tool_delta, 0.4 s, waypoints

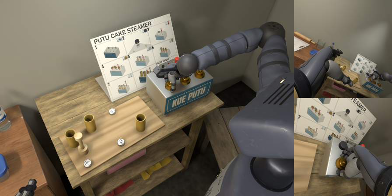R 112 722 719, 0 100 0, -20 0 98, 47, tips 15 16 125, 24 78 125, 6 78 126, -10 41 64, -21 39 59. L -160 459 147, 37 32 87, 89 16 -43, 96, tips 15 12 123, 21 -106 124, 4 -106 125, -13 -107 122, -28 -104 102. Camera 859, 1 75 66, 100 -2 0

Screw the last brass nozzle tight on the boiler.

R499501500499500410501t500500500i500500500m500499500r500500501l500500500 L500500500500500500500
